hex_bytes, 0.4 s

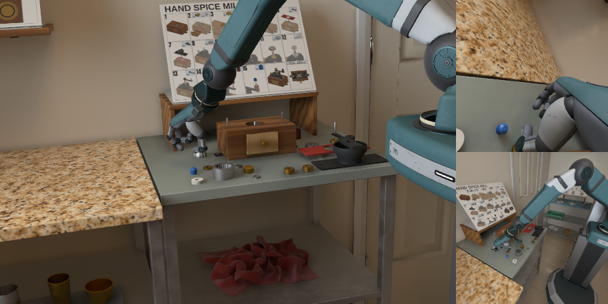R -113 386 1335, 7 99 11, -81 0 58, 18, tips 17 24 106, 17 70 107, 6 43 74. Base. Camera 1273, -1 28 96, 100 5 0

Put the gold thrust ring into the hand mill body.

800800800800800800CE7800800800800800800800800800590801801
